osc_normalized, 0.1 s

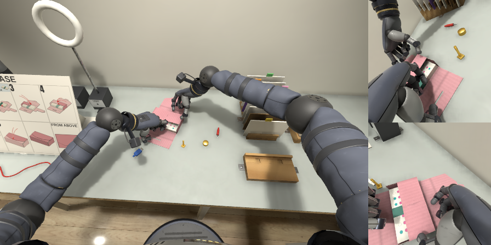R 592 14 839, -47 30 -83, 84 46 -30, 42, tips 15 8 118, 15 86 119, 6 44 74, -10 40 66, -21 39 60. L 493 100 825, 4 -9 -100, -61 78 -9, 28, tips 17 -17 107, 16 -76 108, 6 -43 74, -10 -40 66, -22 -39 60. Base. Camera 124 -2 1409, 59 -2 -81, -3 -100 0

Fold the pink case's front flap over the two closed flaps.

[0.000, 0.001, -0.016, -0.011, 0.049, 0.016, 0.13, 0.000, 0.000, 0.000, 0.000, 0.000, 0.000, 0.000, 0.000, 0.000, 0.000, 0.000, 0.000, 0.000, 0.000, 0.000, -0.019, -0.013, -0.042, 0.020, -0.002, 0.016, 0.42, 0.000, 0.000, 0.000, 0.000, 0.000, 0.000, 0.000, 0.000, 0.000, 0.000, 0.000, 0.000, 0.000, 0.000, 0.000, 0.000, 0.000, 0.000]
